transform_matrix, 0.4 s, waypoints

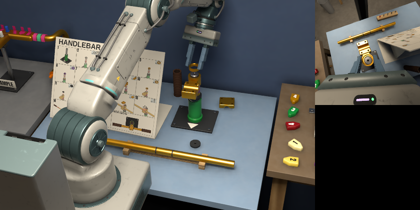R 602 -136 1020, -51 12 -85, 25 97 -1, 34. Base. Camera -603 -460 1860, 73 28 -63, 31 -95 -6
matrix: -0.823 0.245 -0.513 0.602 0.213 0.969 0.122 -0.136 0.527 -0.009 -0.850 1.020; gripper: 0.034
base: 0.000 0.000 0.000

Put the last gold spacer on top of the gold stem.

matrix: -0.824 0.245 -0.511 0.602 0.213 0.969 0.122 -0.136 0.525 -0.008 -0.851 1.011; gripper: 0.024
